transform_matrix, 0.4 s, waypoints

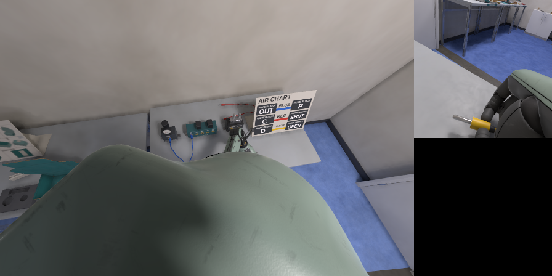R 526 -49 864, 33 -19 -93, -51 -86 -1, 2, tips 22 40 128, 24 69 130, 8 54 76, -14 52 67. Base. Camera 81 35 1801, 36 25 -90, 57 -82 0
matrix: 0.794 -0.513 0.327 0.526 -0.477 -0.858 -0.188 -0.049 0.377 -0.007 -0.926 0.864; gripper: 0.002; thumb: 0.022 0.040 0.128; index: 0.024 0.069 0.130; middle: 0.008 0.054 0.076; ring: -0.014 0.052 0.067
base: 0.000 0.000 0.000

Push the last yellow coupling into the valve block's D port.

matrix: 0.794 -0.513 0.326 0.526 -0.477 -0.858 -0.189 -0.049 0.377 -0.005 -0.926 0.890; gripper: 0.000; thumb: 0.023 0.047 0.125; index: 0.025 0.063 0.128; ring: -0.013 0.051 0.067
